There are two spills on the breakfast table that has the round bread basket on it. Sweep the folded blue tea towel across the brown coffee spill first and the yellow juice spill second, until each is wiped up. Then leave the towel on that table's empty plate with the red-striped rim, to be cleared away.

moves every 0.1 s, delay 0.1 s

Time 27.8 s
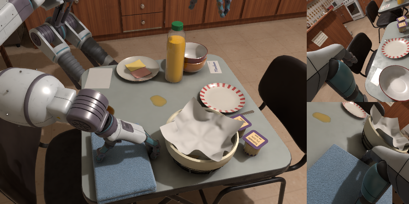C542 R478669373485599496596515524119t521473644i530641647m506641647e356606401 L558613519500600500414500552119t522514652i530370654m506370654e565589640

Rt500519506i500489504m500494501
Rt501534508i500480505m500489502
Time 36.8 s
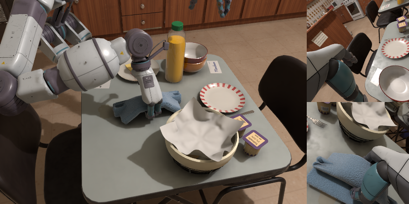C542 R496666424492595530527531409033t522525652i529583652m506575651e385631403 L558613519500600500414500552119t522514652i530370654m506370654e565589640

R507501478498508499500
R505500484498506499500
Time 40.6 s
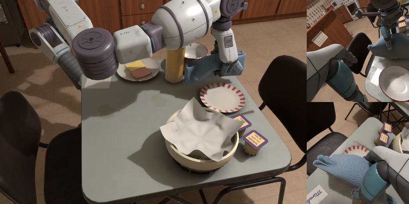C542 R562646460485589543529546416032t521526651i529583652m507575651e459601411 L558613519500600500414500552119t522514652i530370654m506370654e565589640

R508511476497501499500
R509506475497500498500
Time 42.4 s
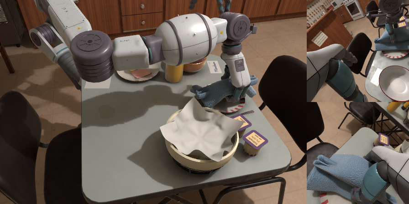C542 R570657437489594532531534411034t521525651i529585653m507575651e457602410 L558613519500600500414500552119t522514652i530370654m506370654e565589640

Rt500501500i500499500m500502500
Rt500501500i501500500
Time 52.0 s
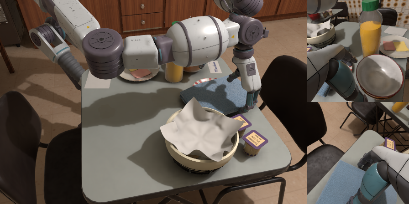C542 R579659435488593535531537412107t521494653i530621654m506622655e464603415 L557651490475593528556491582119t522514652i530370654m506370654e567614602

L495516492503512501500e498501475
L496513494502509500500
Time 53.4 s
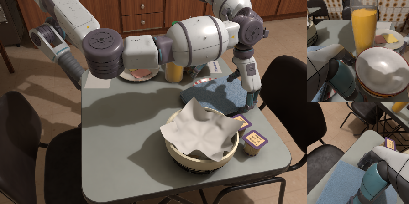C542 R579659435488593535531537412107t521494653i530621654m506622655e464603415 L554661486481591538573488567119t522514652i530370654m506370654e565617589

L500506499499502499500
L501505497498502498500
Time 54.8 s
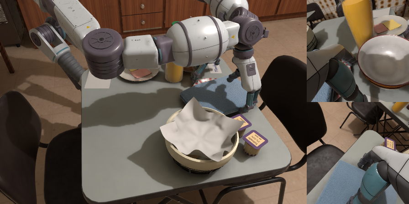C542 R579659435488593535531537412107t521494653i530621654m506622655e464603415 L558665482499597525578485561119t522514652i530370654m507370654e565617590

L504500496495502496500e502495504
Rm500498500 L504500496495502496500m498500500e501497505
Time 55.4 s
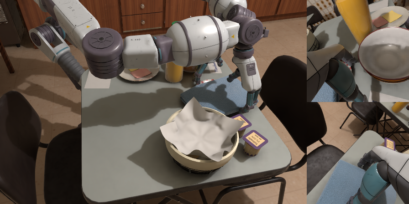C542 R579659435488593535531537412108t521494653i530621654m506623654e464603415 L560666479508598516579484558119t522514652i530370654m507370655e566616592

L504500495496501496500
L504500496496502496500
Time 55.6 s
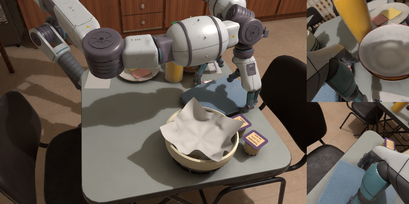C542 R579659435488593535531537412108t521494653i530621654m506623654e464603415 L561666478511599513580483558119t522514652i530370654m506370655e566616592

L503501497496501497500m498500500
hold
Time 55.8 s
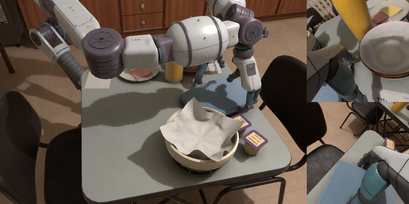C542 R579659435488593535531537412107t521494653i530621654m505621654e464603415 L562666477514598511580482557119t522514652i530370654m505370655e566616593

L501500500
Rm500499501
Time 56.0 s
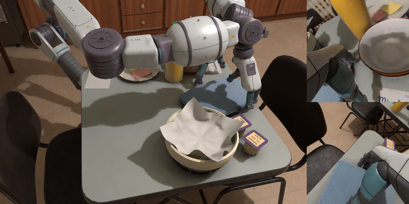C542 R579659435488593535531537412107t521494653i530621654m505621654e464603415 L563666477515598508580483557119t522514652i530370654m505370655e566617593

hold
R500500500m501499501 L500499500
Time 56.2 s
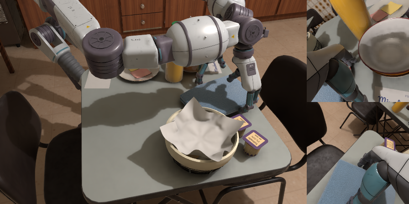C542 R579659435488593535531537412107t521494653i530621654m505621654e464603415 L563666477515598508580483557119t522514652i530370654m505369655e566617594

R502496497 L498496503
R505490495 L496490505m499500500
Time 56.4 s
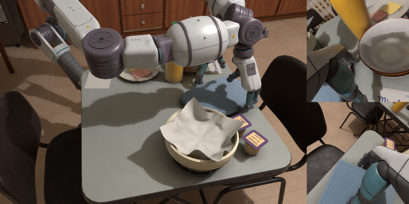C542 R579659435488593535531537412107t521494653i530621654m506622655e464603415 L563666477515598508580483557119t522514652i530370654m505369655e566617594

R505480495e505486500 L496480506
R504470497m500501499 L497471505m501500500
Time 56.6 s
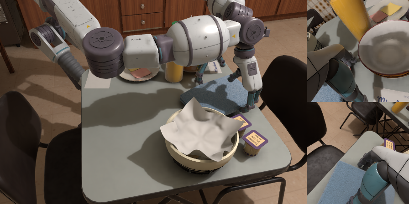C542 R580658434487593535531537412107t521494653i530621654m506621655e465602415 L562664478515598508580483557119t522514652i530370654m504369655e566616595

R502462498 L500463504m502500500e505482501
R500459500 L502459504e505479500
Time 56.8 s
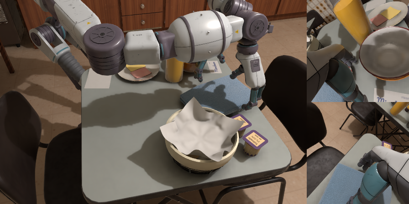C542 R580652433488593535530537412107t521494653i530621654m506621655e465598415 L561659479516598508580483557119t522514652i530370654m504369655e567614596

R500457500 L504458505e505478500
R499459501 L505460506e505480500
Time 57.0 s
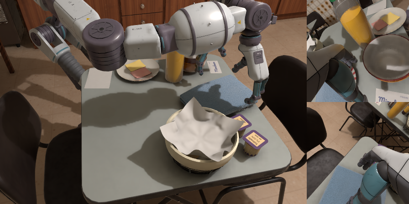C542 R581644433488593535530537412107t521494653i530621654m506621654e466594415 L561650480516598508580483557119t522514652i530370654m506369655e568610596

R500463501 L505463506
R500468501 L505468505
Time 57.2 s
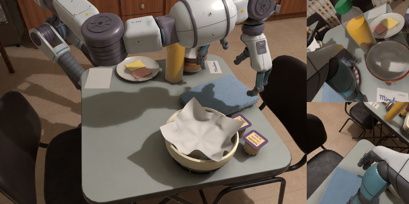C542 R581635433488593535531537412107t521494653i530621654m506622654e467590414 L562642481516598508580483557119t522514652i530370654m506369655e569606596

R501475500 L503475504
R500483500 L502484503
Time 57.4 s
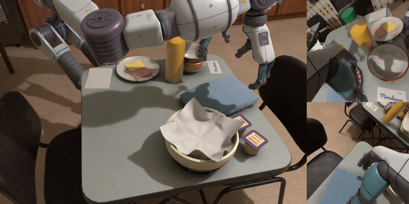C542 R580629433488593535531537412107t521494653i530621654m506622654e467587415 L563635482515598508580483557119t522514652i530370654m506369655e569603596

R500492500 L501492501
L501497500
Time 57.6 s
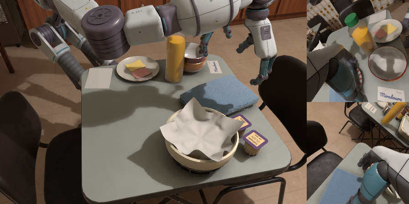C542 R580625433488593535531537412107t521494653i530621654m506622654e468586415 L564632483515598508580483558119t522514652i530370654m506369655e570601597

hold
hold
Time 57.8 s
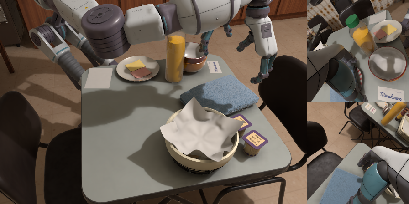C542 R581624433488593535531537412107t521494653i530621654m506622654e468585415 L564631483515598508580483557119t522514652i530370654m506369655e570601596

hold
hold
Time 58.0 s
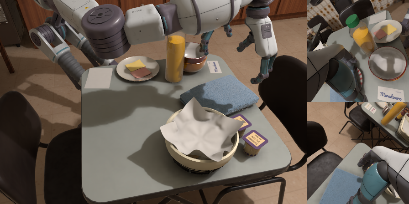C542 R581624433488593535531537412107t521494653i530621654m506622654e468585415 L564631483515598508580483557119t522514652i530370654m506369655e570601596

hold
hold
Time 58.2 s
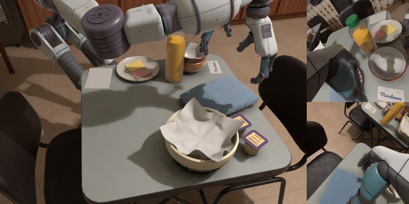C542 R581624433488593535531537412107t521494653i530621654m506622654e468585415 L564631483515598508580483557119t522514652i530370654m506369655e570601596

hold
hold
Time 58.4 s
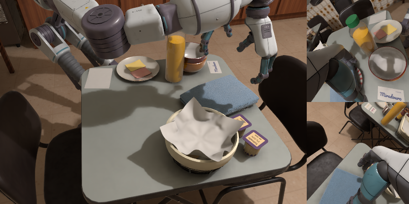C542 R581624433488593535531537412107t521494653i530621654m506622654e468585415 L564631483515598508580483557119t522514652i530370654m506369655e570601596

hold
hold
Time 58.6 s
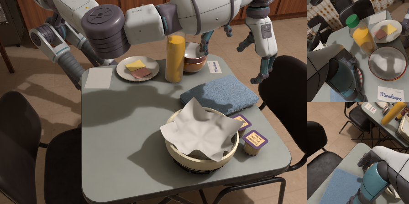C542 R581624433488593535530537412107t521494653i530621654m506622654e468585415 L564631483515598508580483557119t522514652i530370654m506369655e570601596

hold
hold
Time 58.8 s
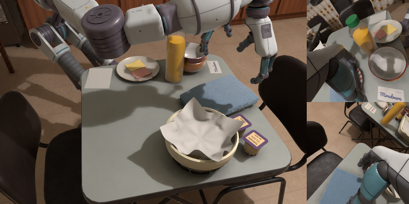C542 R581624433488593535530537412107t521494653i530621654m506622654e468585415 L564631483515598508580483557119t522514652i530370654m506369655e570601596

hold
hold
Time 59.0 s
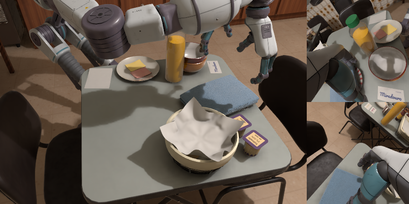C542 R581624433488593535530537412107t521494653i530621654m506622654e468585415 L564631483515598508580483557119t522514652i530370654m506369655e570601596

hold
hold
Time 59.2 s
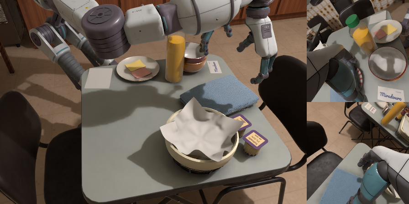C542 R581624433488593535530537412107t521494653i530621654m506622654e468585415 L564631483515598508580483557119t522514652i530370654m506369655e570601596

done
